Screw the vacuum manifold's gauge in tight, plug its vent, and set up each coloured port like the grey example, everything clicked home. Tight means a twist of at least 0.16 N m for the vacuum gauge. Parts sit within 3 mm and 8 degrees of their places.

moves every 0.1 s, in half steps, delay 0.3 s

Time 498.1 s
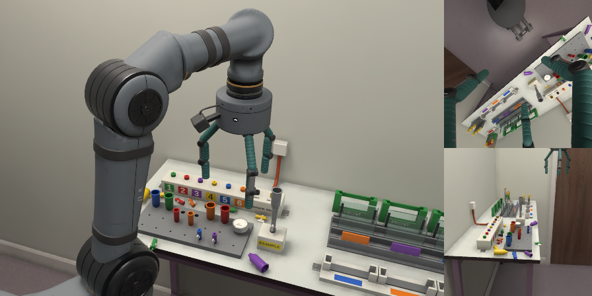C530 R514618422501600500405501531128e471555382

hold
B504500500
B516500500
B531500500
B545500500
B554500500
B558500499
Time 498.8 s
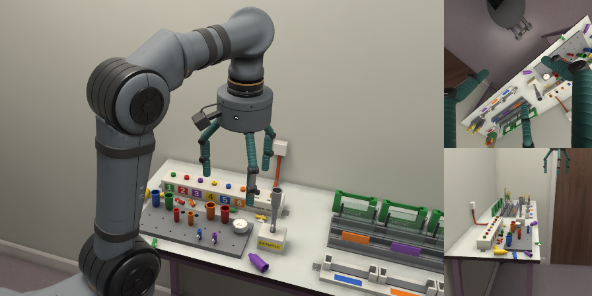C530 R515617427501600501405501531128e473555387

B556500499
B550500500
B539500500
B526500500
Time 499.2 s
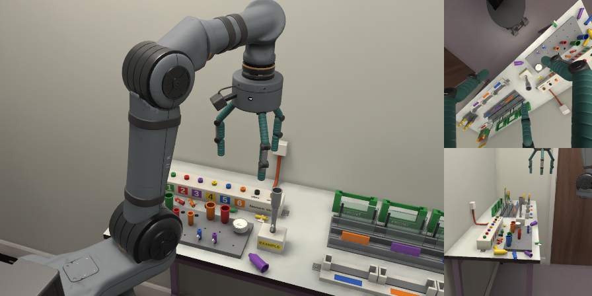C530 R523618451501600500405501531128e481555410

hold
hold
hold
hold
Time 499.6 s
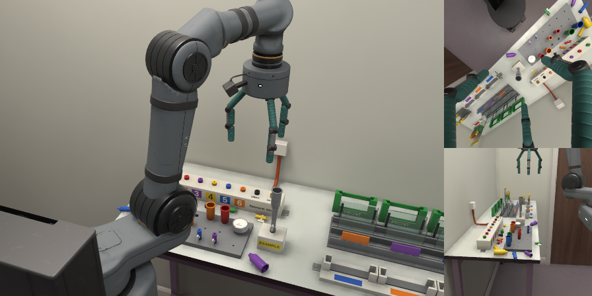C530 R528618463500600499405501531128e485555422

hold
hold
hold
hold
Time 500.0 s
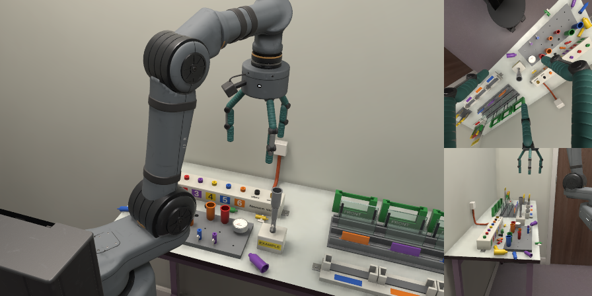C530 R527618462501600500405501531128e484555421

hold
hold
R500504500
R500518500e500518500
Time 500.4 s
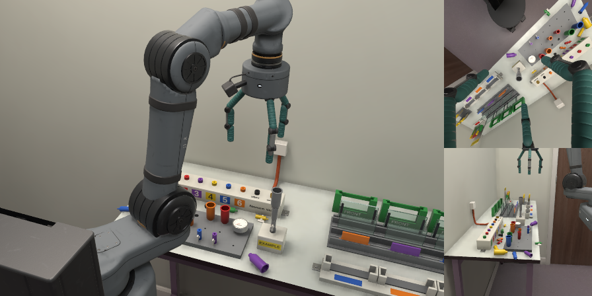C530 R527618462501600500405501531128e485555421

R500534500e500536500
R500546500e500544500
R500548500e498542498
R500544500e500542500
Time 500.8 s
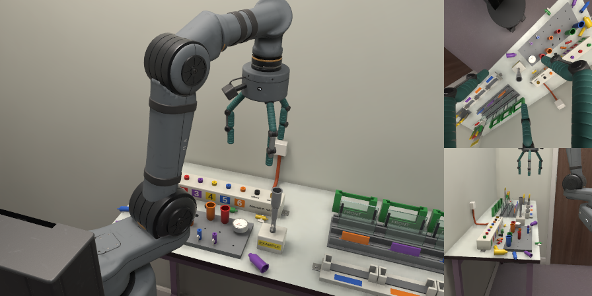C530 R527622461500600500405500531128e485558421

R500530500e502540502
R500512500
hold
hold
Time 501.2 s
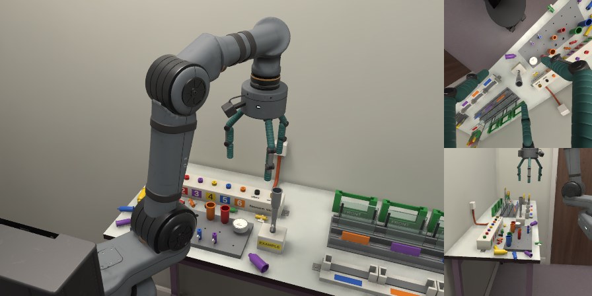C530 R527631462501600500405501531128e485567421

hold
hold
R495502514500496500460
R489504531500492500460
R482516552500484500460
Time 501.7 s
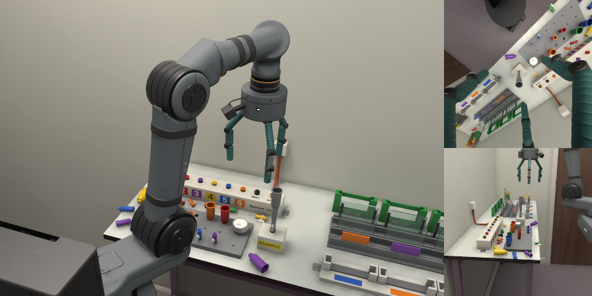C530 R527631461501600500405501531128e484568421

R477530566500476500460
R475550566500468500460
R479568556500462500460
R483590542502456500460
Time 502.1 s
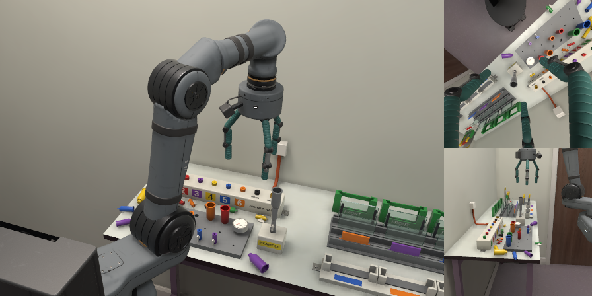C530 R524633469500600500403500523113e485569427

R490606527502452500465
R495612514502450500500
R500614504502450500500
R502612500502456500500
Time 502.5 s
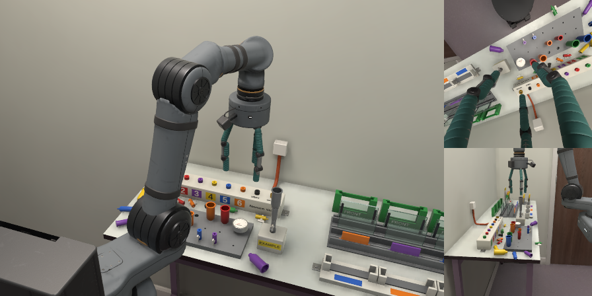C530 R520650481500600499400500493077e486570434

R500606498502462500500
R500578498502474500500
R502550498502486500500
R502522498502494500500
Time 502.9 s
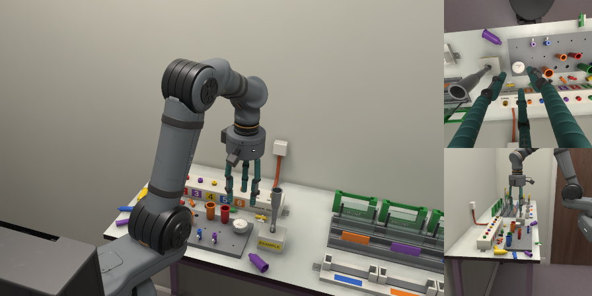C530 R520674482500600499408500460056e491573440

R500508498
hold
hold
R500512502
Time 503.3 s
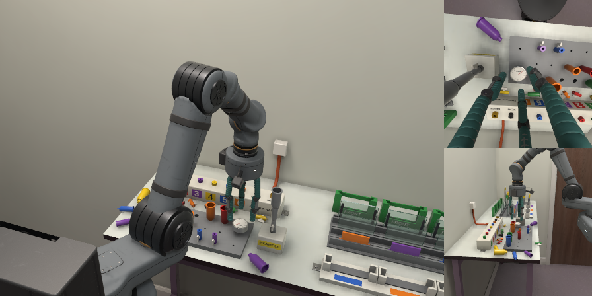C530 R520683482500600500413500451056e493575442

R500526502
R498538500
R498540500500500500477
R500532500
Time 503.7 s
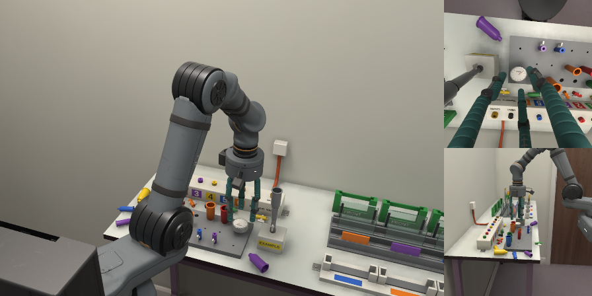C530 R520685482500600500413500451056e494575443

R500520500
R500510500
hold
hold
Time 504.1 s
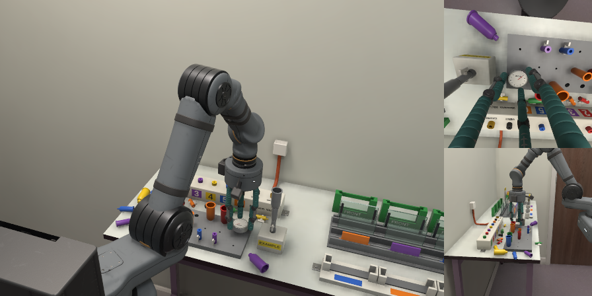C530 R519693482500600500413500451045e496577446

R500500500
R500490500
R502466500
R504444504
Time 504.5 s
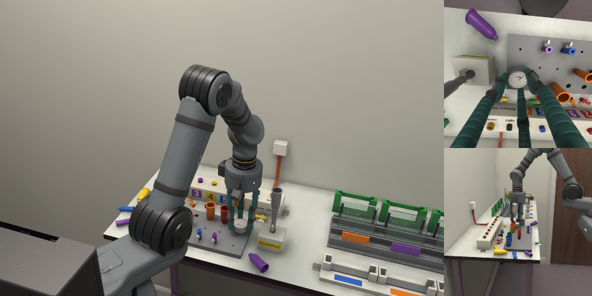C530 R519693482500600500413500451044e496578446

R515430515
R529428532
R549442552
R566460569
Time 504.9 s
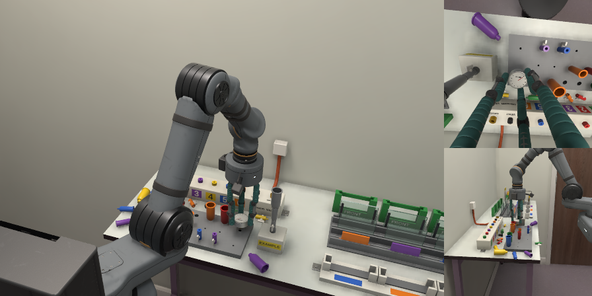C530 R520684483500600500413500451044e494575442

R579482582
R582496587502498500500
R575504580
R560506563
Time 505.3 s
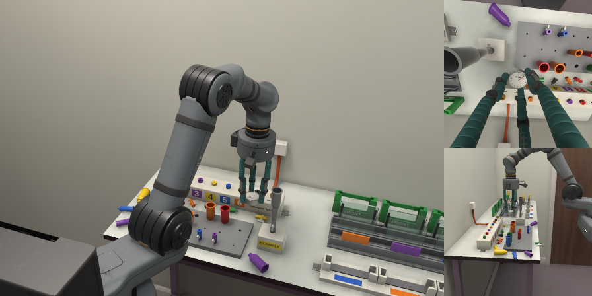C530 R531673494499600499413499451044e501582451

R535510537
R515512515
hold
R500502502
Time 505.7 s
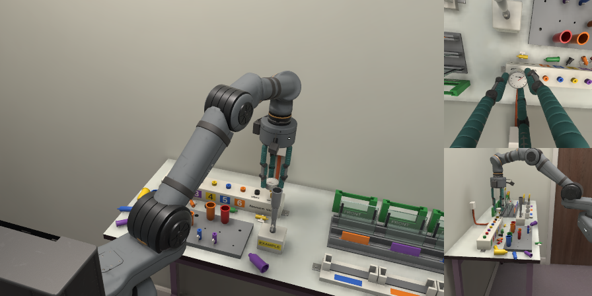C530 R545674509499600499413499451044e510598463

hold
hold
R500506500
R498514500
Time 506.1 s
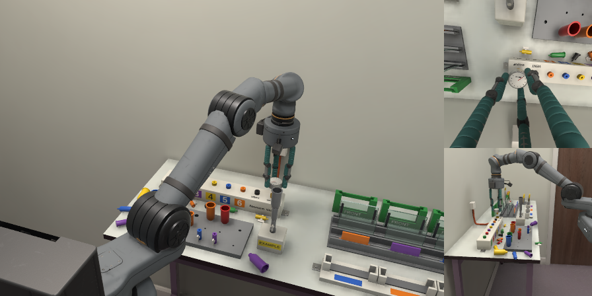C530 R546675510500600500413500450044e510598463

R500516500
R500516500
R500516500
R498514500
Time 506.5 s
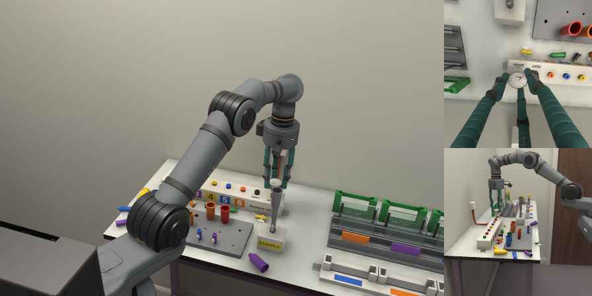C530 R546677510500600500413500450044e510598463

R500508500
hold
hold
R500504500500544500500
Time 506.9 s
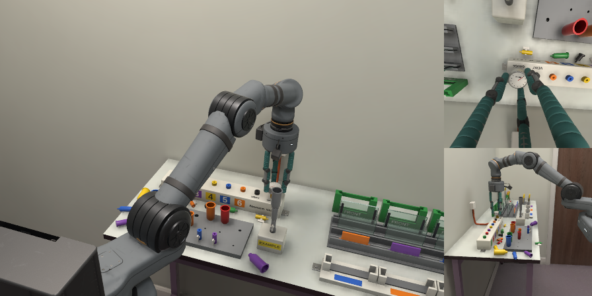C530 R546680510500600500413500450044e511599463

R500504500500586500500
R500504500500604500500
R500504500500604500500
R500504500500604500500
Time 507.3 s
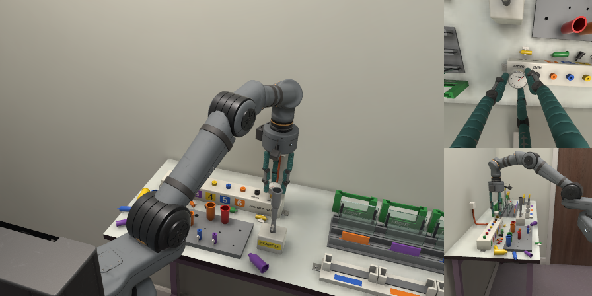C530 R546680510500600500405500470044e510598464

R500504500498604500500
R500504500498604500500
R500504500498604500500
R500504500498604500500
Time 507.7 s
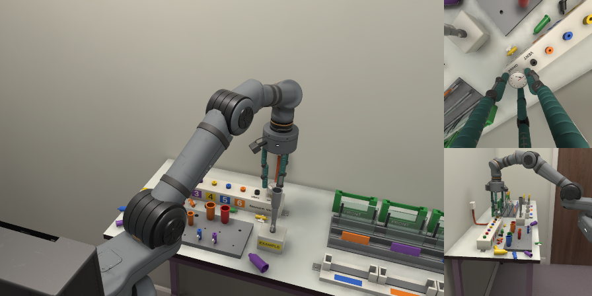C530 R546680510500600500410500544044e509598465

R500504500498604500500
R500504500498606502500
R500504500498604502500
R500504500498606502500
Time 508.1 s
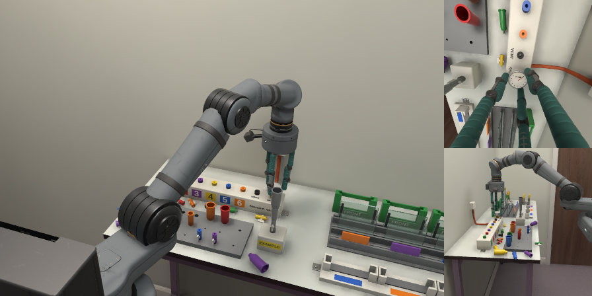C530 R546680510501600501466500594044e507598466

R500504500500604502500
R500504500500604502500
R500504500500604502500
R500504500500606502500
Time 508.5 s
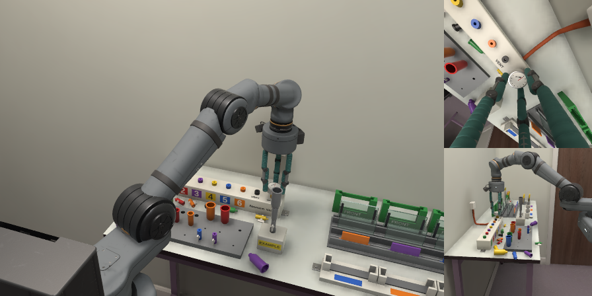C530 R546680510501600500541499591044e505599467

R500504500500606502500
R500504500500604502500
R500504500500604502500
R500504500500606502500e497524508
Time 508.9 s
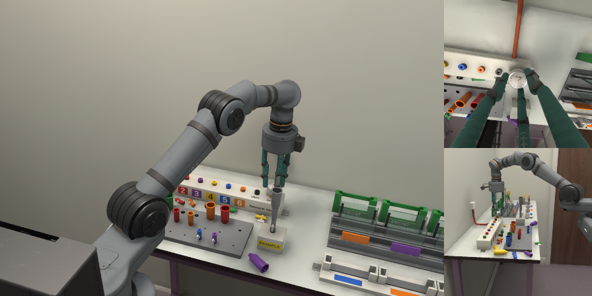C530 R546680510501600500593499538044e504601468

R500504500500606502500
R500504500500604502500
R500504500500600502500
R500504500500580502500
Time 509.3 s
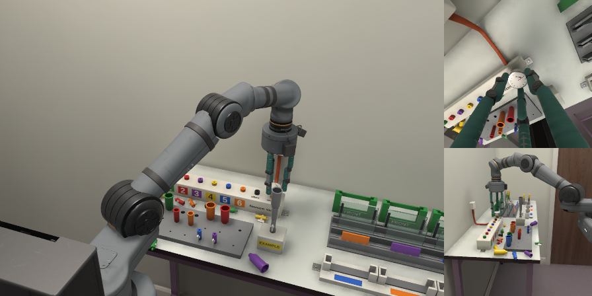C530 R546680510501600500593499463044e503605470

R500504500500560502500
R500504500500550502500
R502504500500546502500e502524504
R502504500500536502500e499546506
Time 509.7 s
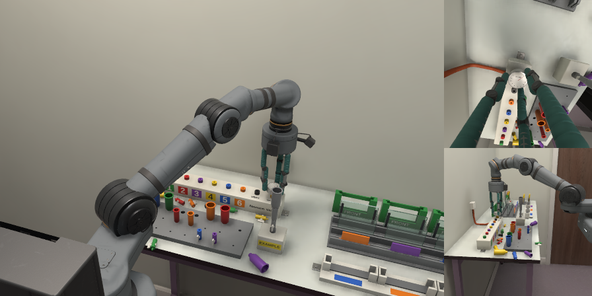C530 R546680510501600500551499414044e502607470

R500504500502520502500
hold
hold
R500500500500500500500
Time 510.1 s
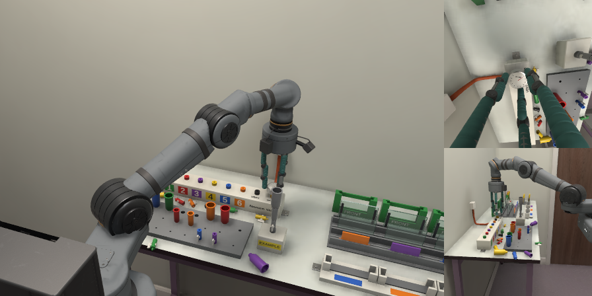C530 R546680510500600500525499403044e502613472

hold
hold
hold
R500500500500500500510
hold
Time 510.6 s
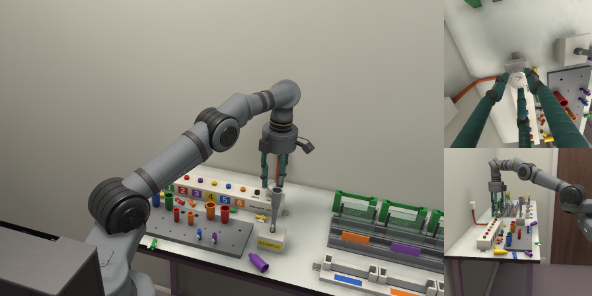C530 R546680510501600500524499403044e502613472

hold
hold
R500500500500498500500
R500502500500468502500
R500504500500428502500
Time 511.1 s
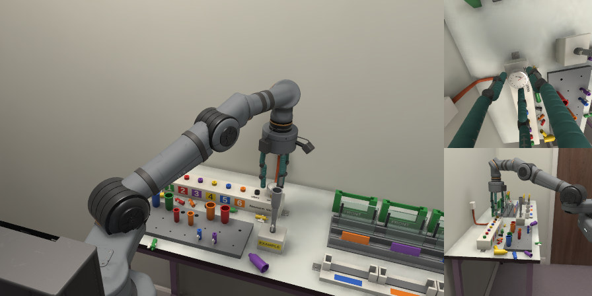C530 R546680510501600500524499403054e501613472

R502502500502402500500
R500500500502394500500
R500500500502394500500
R500500500500396500500
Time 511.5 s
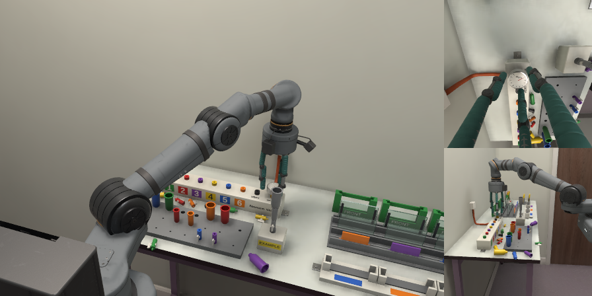C530 R546681510500600499556500417054e502611471

R502500500500394500500
R500498500502394500500
R500500500502396500500
R500500500502394500500
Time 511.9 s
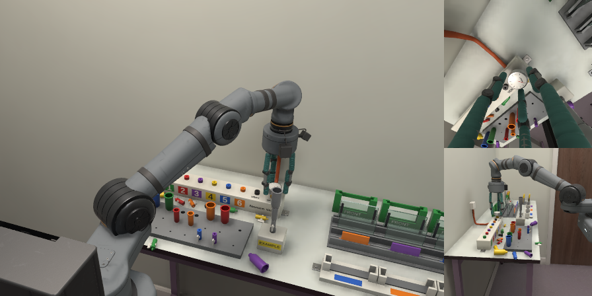C530 R546681510500600499598500481054e503606470

R500500500500394500500
R500500500500396500500
R500500500502396500500
R500500500502396500500
